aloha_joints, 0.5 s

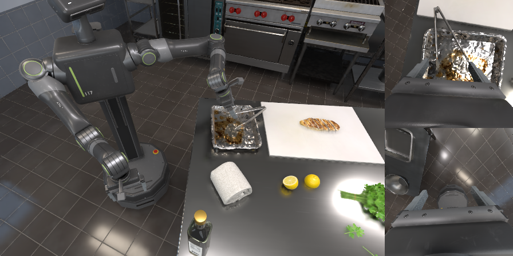R joints 54 -17 64 -5 -116 22, 600 8 31, 0 0 -100, 0 -100 0, 110. L joints -4 87 118 58 -98 95, 377 576 113, 6 48 -88, 94 -32 -11, 100. Torso joints 726. Camera 1060 115 834, -64 23 -73, 35 94 -1
[-0.063, 1.522, 2.051, 1.019, -1.704, 1.655, 0.91, 0.938, -0.291, 1.125, -0.093, -2.021, 0.390, 1.00, 0.726]

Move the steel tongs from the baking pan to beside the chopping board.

[-0.021, 1.447, 1.945, 0.846, -1.801, 1.848, 0.91, 0.938, -0.291, 1.125, -0.093, -2.021, 0.390, 1.00, 0.727]
